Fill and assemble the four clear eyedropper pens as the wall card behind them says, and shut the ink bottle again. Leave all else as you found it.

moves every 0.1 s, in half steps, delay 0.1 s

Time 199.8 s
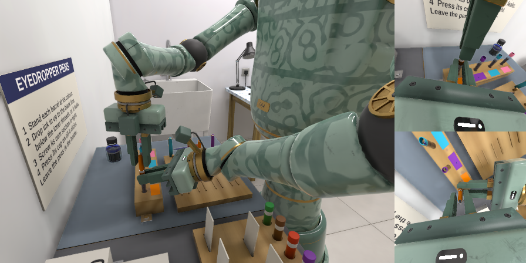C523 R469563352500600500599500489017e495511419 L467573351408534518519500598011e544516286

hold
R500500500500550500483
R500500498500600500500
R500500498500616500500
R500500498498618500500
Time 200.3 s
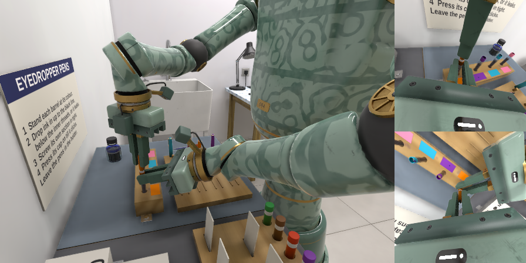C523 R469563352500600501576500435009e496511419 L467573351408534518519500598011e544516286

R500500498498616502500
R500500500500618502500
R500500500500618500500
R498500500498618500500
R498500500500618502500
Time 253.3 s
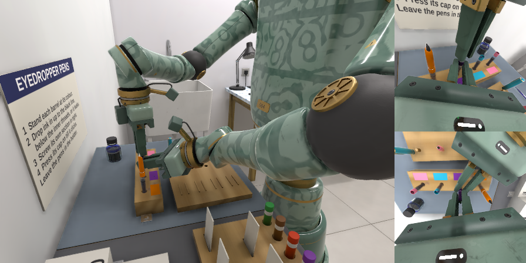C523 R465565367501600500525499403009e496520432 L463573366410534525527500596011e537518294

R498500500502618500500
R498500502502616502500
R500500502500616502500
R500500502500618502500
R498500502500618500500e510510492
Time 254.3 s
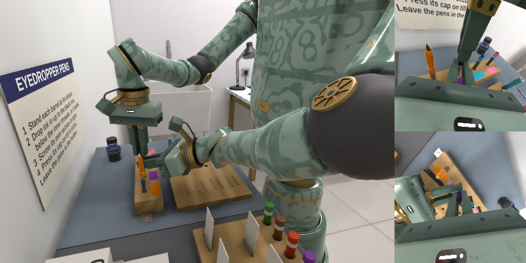C523 R465565366500600500408500539009e500523429 L463573366409534526527500596011e537518294

R500502502500618500500
R500502502500616500500
R502502502500618500500
R502502502500618500500
R502502502500616500500e525514481
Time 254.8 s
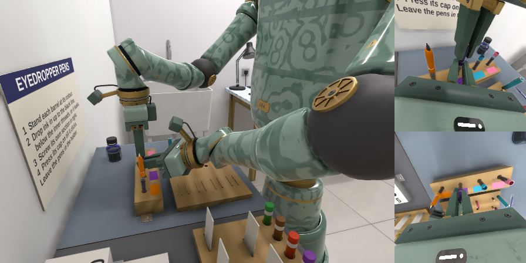C523 R465565367500600500494500600009e504526426 L463573366410534526528500596011e537518294

R500502502500618500500
R502502500502610500500
R502502500502568502500
R502502500500524502500
hold
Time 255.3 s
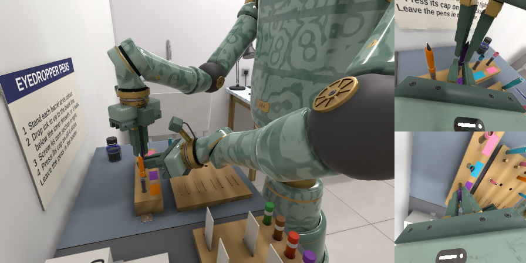C523 R465565367499600500564500577009e509528421 L463573366409534526527500596011e537518294

hold
R500502500500500500513 L500500500500500500513
hold
hold
hold
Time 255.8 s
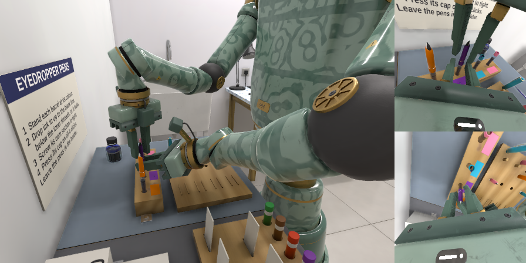C523 R465566367500600500564500577022e509528422 L463573366410534526528500596024e537518294

R502484500 L512492497
R502462500e496492492 L530484491
R502446502e486486495 L542478502
R502440504e476482505 L541474526500504500500
R503450526500488498500e464490534 L520478549500508500500
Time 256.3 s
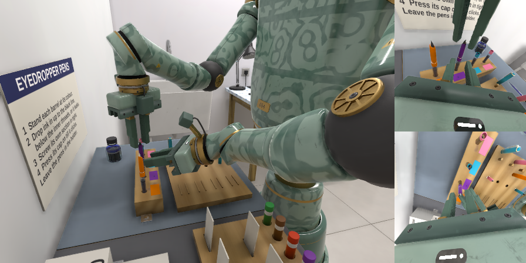C523 R465555367499600500564501577022e507525421 L471568367410534527529500596024e540518291

R507476558500466498500e456500580 L487488561500510500500
R514500583500450500500e457504612 L467504556500510500500
R519512595500444498500e468506623 L468520535500508500500
R525518597502440496500e482504621 L481522513
R527520597502438496500e494502616 L494510504500502500500
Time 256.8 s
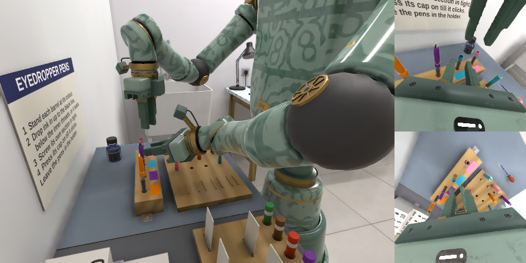C523 R469554388499600500525500597022e498527449 L465570378412534533535500594024e534519299

R534522592500432498500e505500612 L500502500
R548526582500422498500e513496607
R567526561502416498500e512488591
R587526530502414498500e507486562
R596526499502420498500e511502525
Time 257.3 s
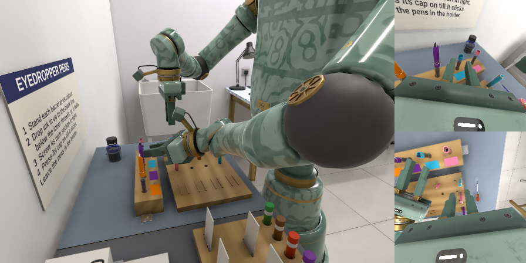C523 R482560406499600500461500592022e500526471 L465571378412534534536500593024e533519299

R595522477500430498500e517520489
R594520463500436498500e509520472
R592518458500440498500e502514462
R586518460500442498500e508518458
R582520462500444498500e510518456
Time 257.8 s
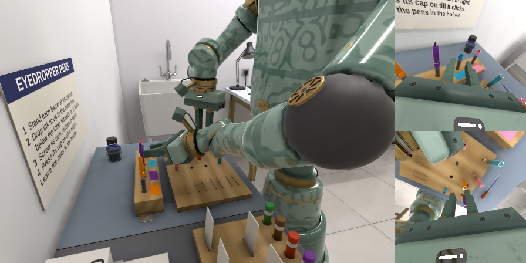C523 R509566397500600500411500546022e503530467 L465571378412534534536500593024e533519299

R561528473500452500500e512516469
R529540487500462500500
R506538498500474498500
hold
R500504502
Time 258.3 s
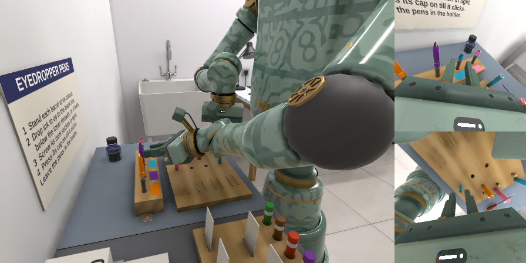C523 R517574394500600500401500517022e508535464 L465571378412534534536500593024e533519299

hold
hold
hold
R500520500 L488504505
R502540498 L478508509
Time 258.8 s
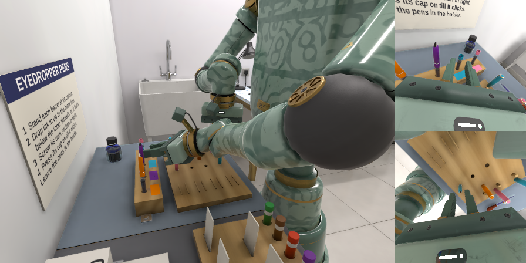C523 R517576394500600500401500517022e509536464 L464571378412534534536500593024e533519300

R502546500 L475508511
R500540500 L480506507
R500524500 L488502505
hold
hold
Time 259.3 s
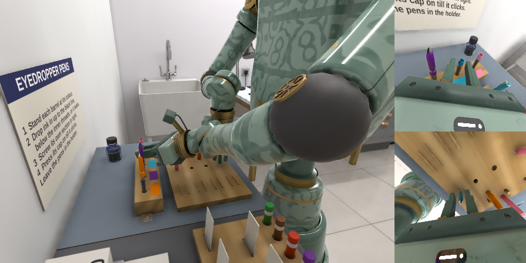C523 R517584393500600500401500517022e514538465 L460573380412534534536500593024e531519303

hold
R500500500500498502478 L500500498500500500476
hold
R502498500500500500500 L502500500
hold
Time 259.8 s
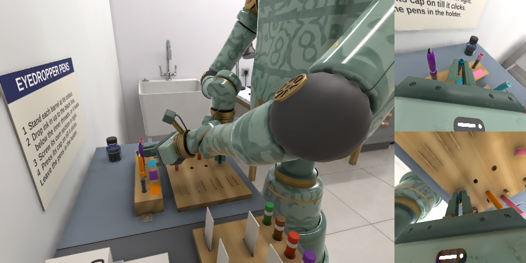C523 R517584393500600500401500516009e514538465 L460573380412534534536500593011e531519303

R500500500
hold
R500486500
R500462500e490494496
R500444500500492500500
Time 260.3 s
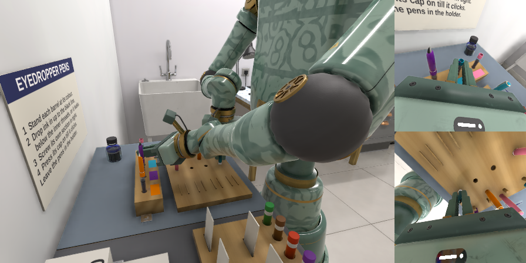C523 R517581393500600500401500517009e513538465 L460573380412534534536500593011e531519303

R502436500500478500500
R498430502500454500500
R492426504502426498500e429442487
R473440511502406498500
R447462521502398498500e463458524
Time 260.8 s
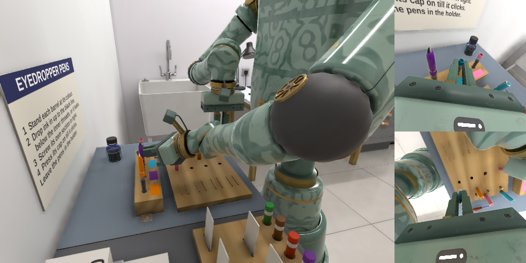C523 R515563395500600500407500464009e499527463 L460573380412534534536500593011e531519303

R430480531500398500500e484474539
R422486532500398500500e502492540
R421490528500398500500e505496530
R423490520500398502500e497490520
R424490508500398502500e496494504
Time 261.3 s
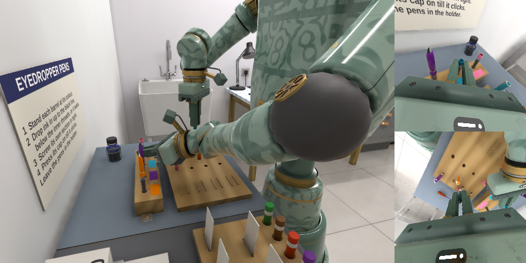C523 R494559402500600500477500403009e497523472 L460573380412534534536500593011e531519303

R428490495500398502500e491492488
R431490481500398502500
R434490467500400502500e482492459
R438490455500400500500e483492445
R439490443500398500500e481488433
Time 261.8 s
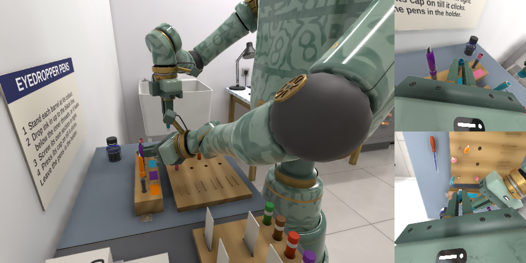C523 R475556396501600500566500425009e493520463 L460573380412534534536500593011e531519303

R443490437500400502500e486488427
R443490437498402502500
R454498450498422502500
R475512469500452502500
R491524484500476502500
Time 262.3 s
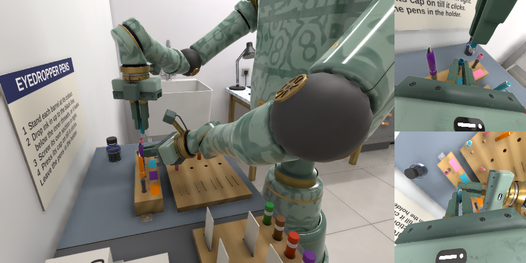C523 R462556382501600500600500490009e492519445 L460573380412534534536500593011e531519303

R498530494
R500524498
hold
R502502500
hold
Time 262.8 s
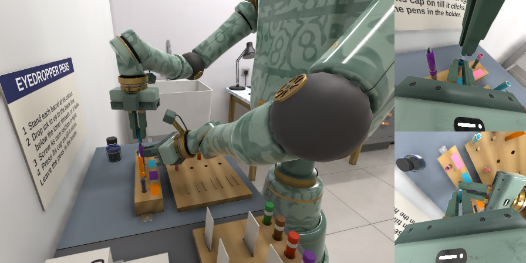C523 R461561381500600500600500494009e494521444 L460573380412534534536500593011e531519303

hold
hold
R500502500
R502504500
R502506500
